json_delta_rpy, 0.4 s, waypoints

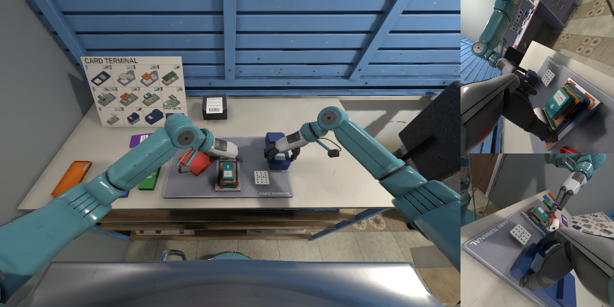R 474 -189 68, 4 1 -100, 0 100 1, 68, tips 16 6 125, 21 89 125, 4 89 125. L 444 13 107, 28 -1 -96, 0 100 -1, 61, tips 15 5 125, 15 -98 126, 6 -44 74. Base. Head 0 54. Camera 120 0 599, 58 0 -81, 0 -100 0

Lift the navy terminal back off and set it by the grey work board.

{"right": {"position": {"x": 0.5, "y": 0.0, "z": -19.7}, "rotation": {"roll": -0.1, "pitch": -0.6, "yaw": -0.5}, "grip": 0.55, "thumb": {"thumb_x": 1.1, "thumb_y": 31.1, "thumb_z": -4.0}, "index": {"index_x": -0.5, "index_y": -20.2, "index_z": -1.0}, "middle": {"middle_x": 0.2, "middle_y": -11.8, "middle_z": -1.1}}, "left": {"position": {"x": 46.4, "y": -3.9, "z": -0.9}, "rotation": {"roll": -0.6, "pitch": 14.2, "yaw": -0.2}, "grip": 0.64, "thumb": {"thumb_x": 0.0, "thumb_y": -0.1, "thumb_z": 0.0}, "index": {"index_x": 0.0, "index_y": -0.1, "index_z": 0.0}, "middle": {"middle_x": 0.0, "middle_y": -0.1, "middle_z": -0.6}}, "base": {"forward": -0.1, "left": 0.0, "turn_left": 0.0}}
